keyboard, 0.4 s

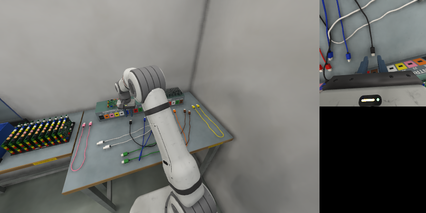R -217 563 590, 0 100 -1, -100 0 -10, 27. Base. Camera 644, 0 64 77, 100 0 0

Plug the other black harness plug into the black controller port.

> d1 f49 s8
